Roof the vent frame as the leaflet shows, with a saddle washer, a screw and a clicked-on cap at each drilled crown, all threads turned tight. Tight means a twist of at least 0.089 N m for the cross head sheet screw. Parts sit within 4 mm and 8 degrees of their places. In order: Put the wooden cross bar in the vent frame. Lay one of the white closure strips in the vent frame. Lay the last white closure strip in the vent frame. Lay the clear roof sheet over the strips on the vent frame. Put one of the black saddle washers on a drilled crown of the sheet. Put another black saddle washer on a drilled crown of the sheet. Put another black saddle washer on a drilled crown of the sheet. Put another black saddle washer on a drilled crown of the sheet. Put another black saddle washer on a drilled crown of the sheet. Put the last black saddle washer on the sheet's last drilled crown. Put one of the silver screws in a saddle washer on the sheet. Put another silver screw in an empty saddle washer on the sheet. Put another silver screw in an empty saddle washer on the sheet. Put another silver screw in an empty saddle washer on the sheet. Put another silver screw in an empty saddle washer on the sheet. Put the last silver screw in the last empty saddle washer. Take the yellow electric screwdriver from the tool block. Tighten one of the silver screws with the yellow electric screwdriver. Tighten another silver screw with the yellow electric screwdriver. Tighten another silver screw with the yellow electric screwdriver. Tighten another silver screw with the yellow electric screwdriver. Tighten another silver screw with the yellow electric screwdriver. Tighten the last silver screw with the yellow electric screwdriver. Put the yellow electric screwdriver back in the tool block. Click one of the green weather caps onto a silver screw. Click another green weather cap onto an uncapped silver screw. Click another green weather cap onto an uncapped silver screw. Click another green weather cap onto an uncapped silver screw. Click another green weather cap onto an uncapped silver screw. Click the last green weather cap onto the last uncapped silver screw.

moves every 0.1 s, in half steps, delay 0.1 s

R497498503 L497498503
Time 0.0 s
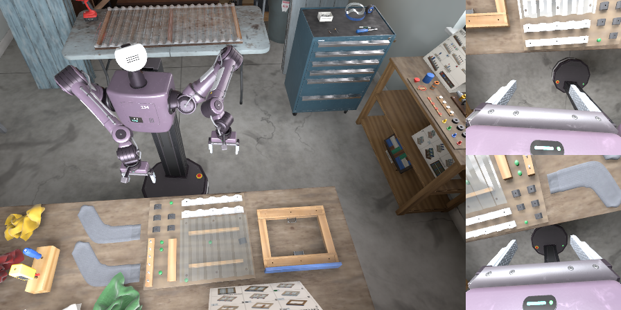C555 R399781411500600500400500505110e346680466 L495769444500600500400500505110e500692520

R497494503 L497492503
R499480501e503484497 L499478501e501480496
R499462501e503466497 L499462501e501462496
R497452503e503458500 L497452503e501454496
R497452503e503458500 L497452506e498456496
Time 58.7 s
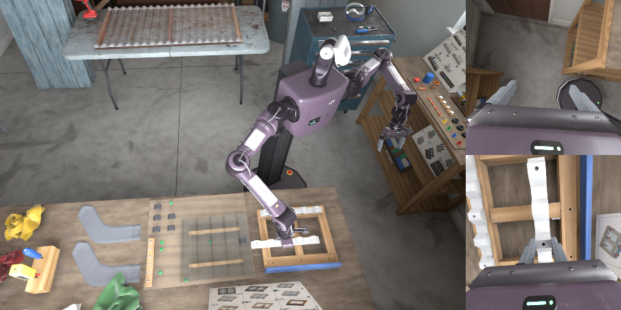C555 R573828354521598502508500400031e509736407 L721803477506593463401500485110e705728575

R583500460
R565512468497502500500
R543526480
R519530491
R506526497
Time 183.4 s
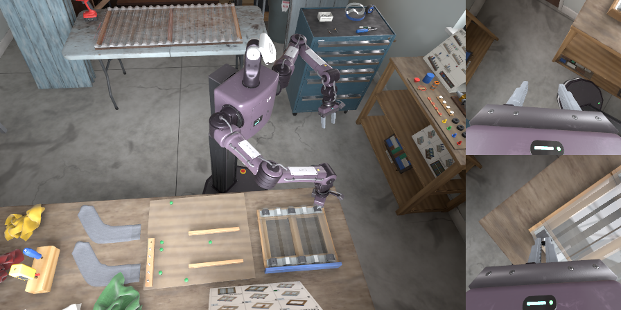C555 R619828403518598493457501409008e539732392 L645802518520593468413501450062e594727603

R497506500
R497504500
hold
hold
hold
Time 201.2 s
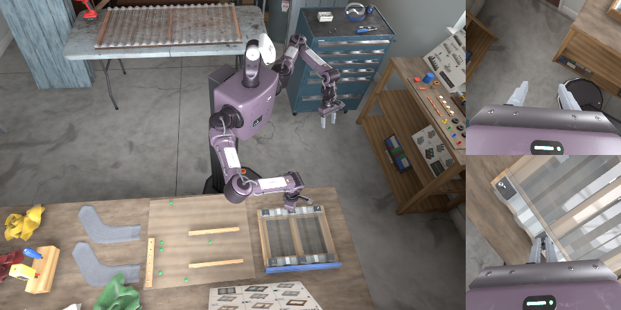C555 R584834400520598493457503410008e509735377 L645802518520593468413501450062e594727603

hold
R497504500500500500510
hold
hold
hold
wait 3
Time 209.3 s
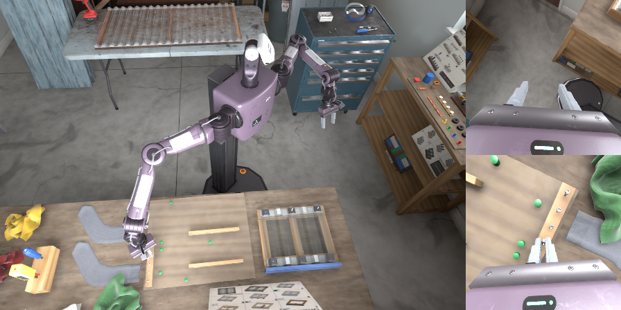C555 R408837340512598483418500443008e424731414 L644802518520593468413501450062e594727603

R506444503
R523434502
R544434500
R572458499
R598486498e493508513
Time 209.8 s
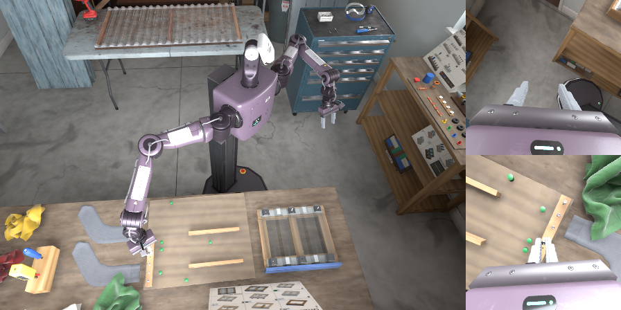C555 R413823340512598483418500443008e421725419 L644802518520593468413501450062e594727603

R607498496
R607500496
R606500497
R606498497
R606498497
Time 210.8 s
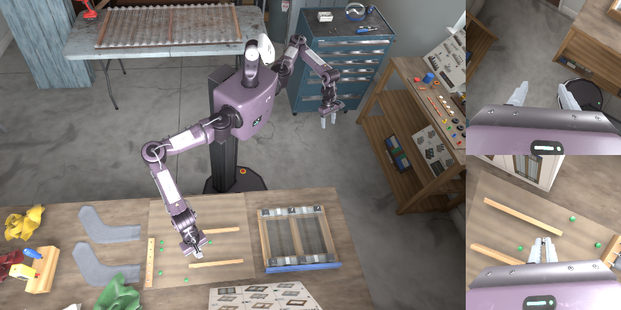C555 R473821338512598483418500443008e428729407 L645802518520593468413501450062e594727603

R606498497
R605498499
R603498498
R603498498
R606498497
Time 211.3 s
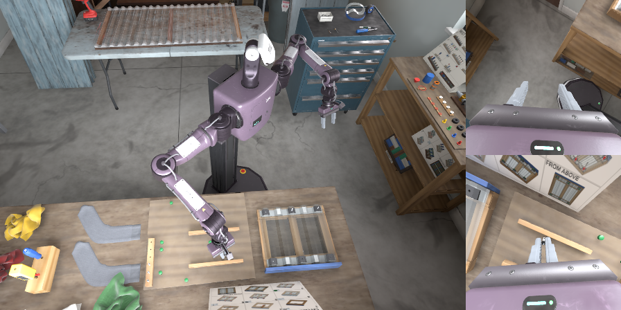C555 R499821337512598483418500443008e438729395 L645802518520593468413501450062e594728603

R606498497
R605498499
R603498498
R603498498e590496458
R603498498
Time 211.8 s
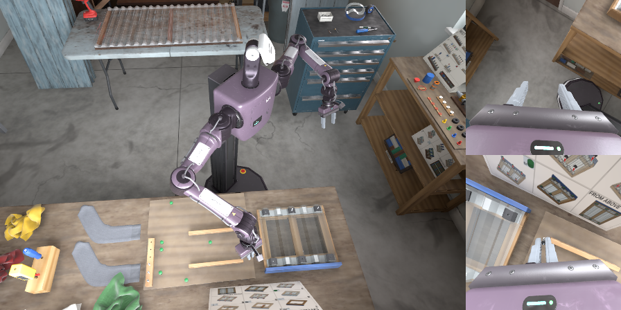C555 R529821336512598483418500443008e459730381 L645802518520593468413501450062e594728603

R596496496
R585500500
R559504501
R533506500
R511504500
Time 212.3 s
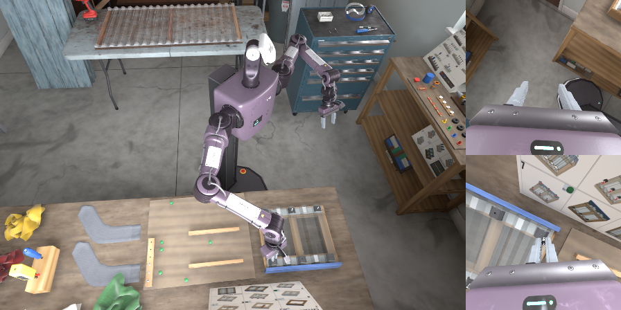C555 R554822335511598483418500443008e482730375 L645802518520593468413501450062e594727603

hold
hold
hold
hold
hold
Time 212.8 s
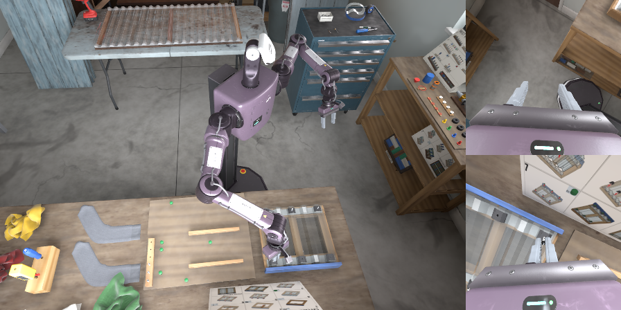C555 R555822335512598483418500443008e482730375 L645802518520593468413501450062e594727603

R497498500
hold
hold
R497498500
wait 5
R499506501501500501500
R497514503504500501500
R499516504504500501500
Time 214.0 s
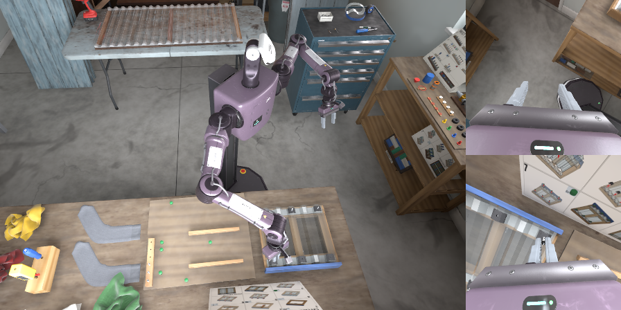C555 R555823335511598483418500443008e482731374 L645802518520593468413501450062e594727603

R499512501
R499510501501500501500
R496508502
R497508500
R499506501
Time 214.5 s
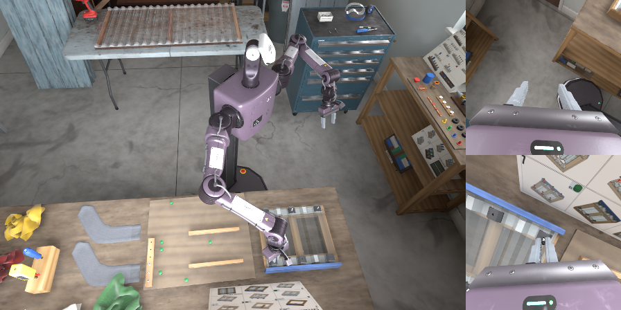C555 R555826335510598486418500443008e484732374 L645802518520593468413501450062e594727603

hold
R499500501
hold
hold
R499502501
R499506501
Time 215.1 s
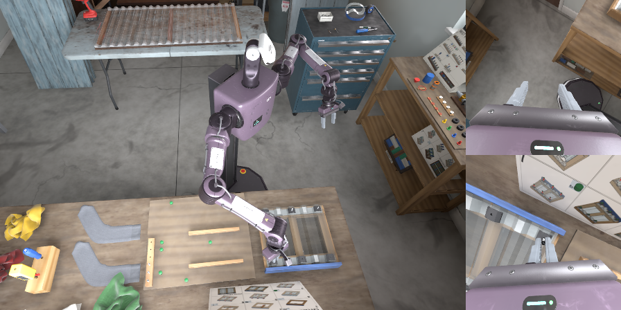C555 R555828335510598486418500443008e485733374 L645802518520593468413501450062e594727603

R499506501
R497506500
hold
hold
R499498501
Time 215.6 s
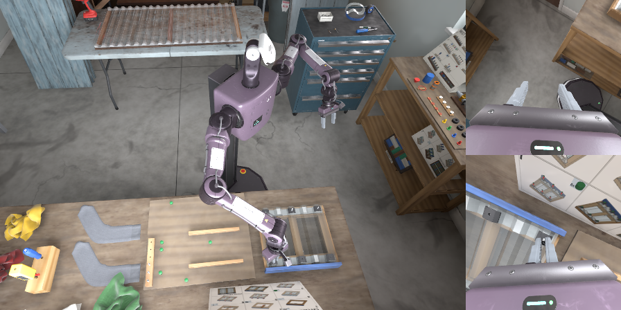C555 R555829335510598486418500443008e485733374 L645802518520593468413501450062e594727603

hold
R499500501
R499506501
R499512501
R497516500e511498500
R497516500e511500500
R499512501
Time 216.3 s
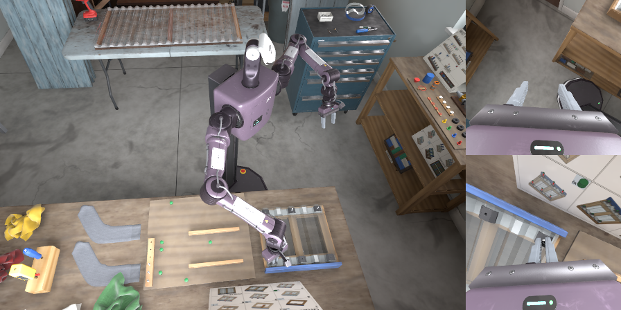C555 R554832335510598486418500443008e486733374 L645802518520593468413501450062e594727603

R499510501
R499504501
hold
hold
R499502501500500500510
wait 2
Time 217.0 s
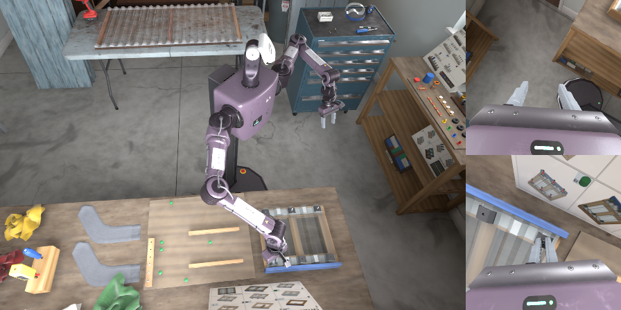C555 R554834335510598486418500443008e487734374 L645802518520593468413501450062e594727603

hold
hold
hold
hold
hold
hold
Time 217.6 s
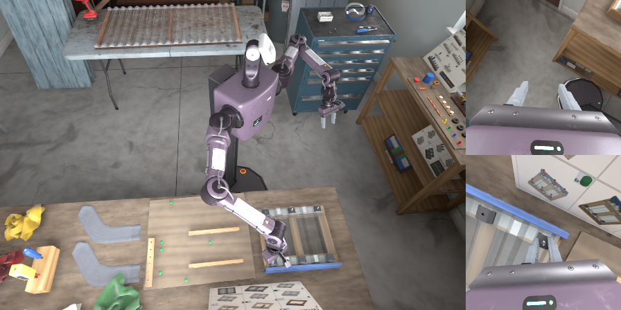C555 R555834335510598486418500443018e487734374 L645802518520593468413501450062e594727603

R499486501
R494472500500500500503
R470466500
R438470499
R411482499
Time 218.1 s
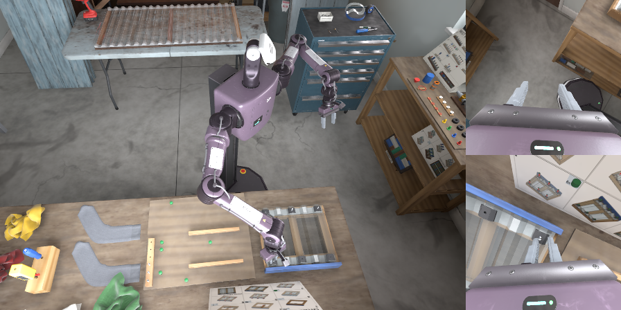C555 R550829335510598485418500443018e483732374 L645802518519593468413501450062e594727603

R395492498499500499500
R391498497
R392500498
R394500500
R391500500
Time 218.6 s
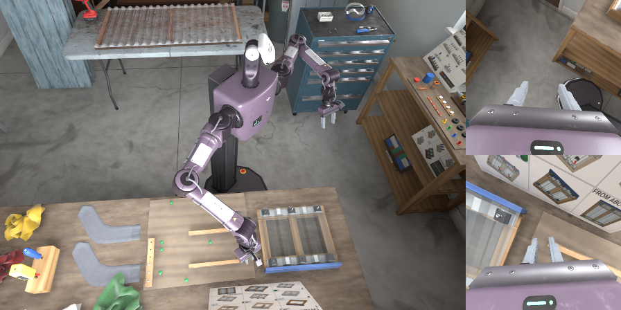C555 R519827334511598485418500443021e455730383 L645802518520593468413501450062e594727603

R391498500
R390498498
R391500500499500499500
R391500500e448498547
R392498498e456502547
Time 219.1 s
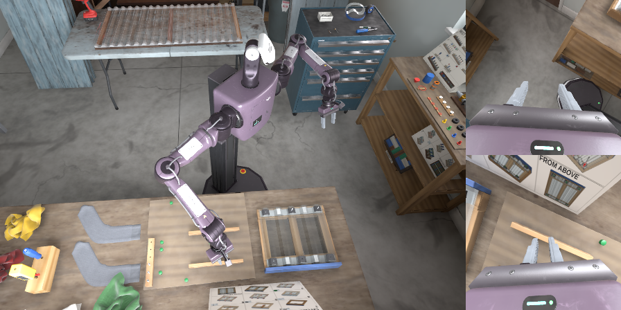C555 R492828333511598484418500443021e440729393 L645802518520593468413501450062e594727603

R392498498e462502544
R392498498
R391500500
R391498500
R392498498
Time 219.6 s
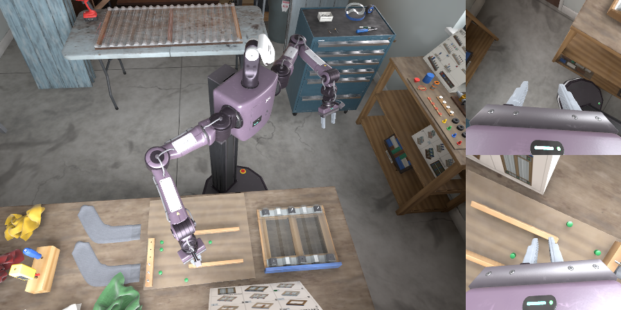C555 R462828333511598484418501443021e429728405 L645802518520593468413501450062e594728603

R392498498497500500500
R391498500e487498520
R391498500e493504513
R394500500e499500501
R394500500
